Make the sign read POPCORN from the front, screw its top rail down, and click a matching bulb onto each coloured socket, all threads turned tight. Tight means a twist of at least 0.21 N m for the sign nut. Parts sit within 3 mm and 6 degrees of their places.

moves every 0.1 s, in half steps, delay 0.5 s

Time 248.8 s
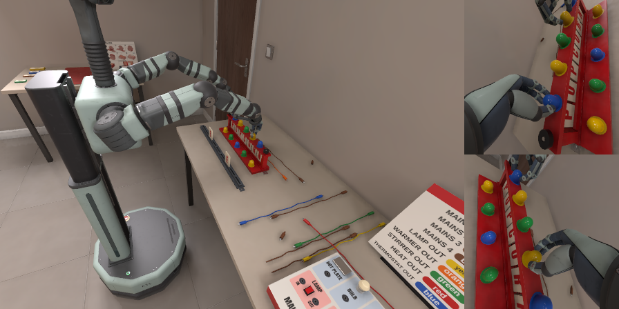C537 R539647490500600499544501590021t513522605i520555606m505556605r491533555e480570423 L515647545503600503404502528016t515476605i522445606m503450605r492463547e425572537

Ri499491497r500500498
Rm500492497r500500498
Rr500500498
Rt502520493i498489496m499491496r500500498
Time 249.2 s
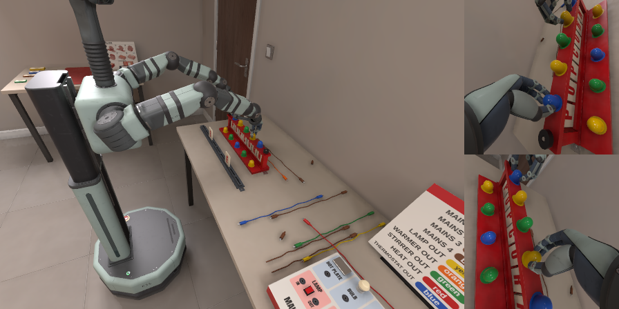C537 R539647490500600499544501590019t512523604i520554605m505554605r491534555e480570423 L515647545503600503404502528016t515476605i522445606m503450605r492463547e425572537

Rt504529487i497484494m499486493r500500498
R498498496t504531486m499485493r500501498
R498504496i496483494r500501498
R496512495m499484493r500501498
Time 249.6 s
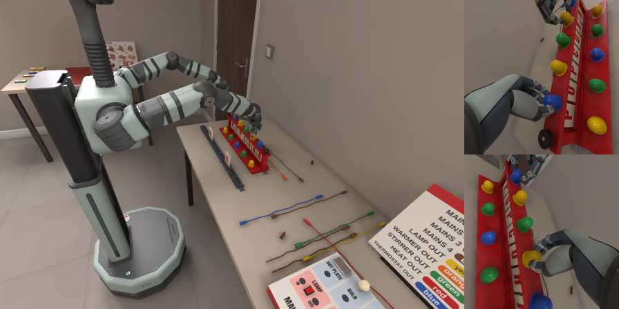C537 R539647490500600499544501590017t513524604i521553605m506554605r491534552e480570423 L515647545503600503404502528016t515476605i522445606m503450605r492463547e425572537

R496520495
R497526493
R497532493t505532485m500485493r500501499 Li498508498
R497538493
